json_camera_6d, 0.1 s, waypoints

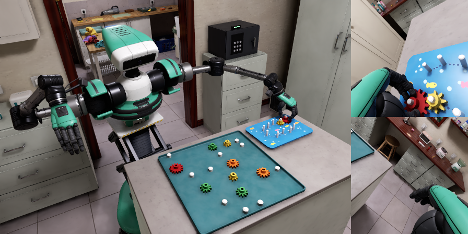R -354 84 901, 7 85 52, 49 43 -76, 96, tips 15 -12 123, 21 106 124, 4 106 125, -13 107 122, -28 104 102. L 595 -1 1360, 9 84 54, -85 -21 47, 24, tips 15 -26 124, 24 -65 125, 6 -65 125, -10 -42 59, -22 -40 54. Base. Camera 1665, -7 -85 -52
{"right": {"position": [-0.354, 0.084, 0.901], "rotation": [0.866, -0.310, 0.392, 0.495, 0.428, -0.756], "gripper": 0.096, "thumb": [0.015, -0.012, 0.123], "index": [0.021, 0.106, 0.124], "middle": [0.004, 0.106, 0.125], "ring": [-0.013, 0.107, 0.122], "little": [-0.028, 0.104, 0.102]}, "left": {"position": [0.595, -0.001, 1.360], "rotation": [-0.512, 0.503, -0.696, -0.855, -0.214, 0.473], "gripper": 0.024, "thumb": [0.015, -0.026, 0.124], "index": [0.024, -0.065, 0.125], "middle": [0.006, -0.065, 0.125], "ring": [-0.010, -0.042, 0.059], "little": [-0.022, -0.040, 0.054]}, "base": [0.000, 0.000, 0.000]}

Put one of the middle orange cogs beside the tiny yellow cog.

{"right": {"position": [-0.353, 0.084, 0.901], "rotation": [0.866, -0.310, 0.392, 0.495, 0.428, -0.756], "gripper": 0.096, "thumb": [0.015, -0.012, 0.123], "index": [0.021, 0.106, 0.124], "middle": [0.004, 0.106, 0.125], "ring": [-0.013, 0.107, 0.122], "little": [-0.028, 0.104, 0.102]}, "left": {"position": [0.595, -0.001, 1.359], "rotation": [-0.519, 0.502, -0.692, -0.850, -0.219, 0.479], "gripper": 0.037, "thumb": [0.015, -0.021, 0.124], "index": [0.024, -0.072, 0.125], "middle": [0.006, -0.072, 0.125], "ring": [-0.010, -0.040, 0.063], "little": [-0.021, -0.038, 0.056]}, "base": [0.000, 0.000, 0.000]}
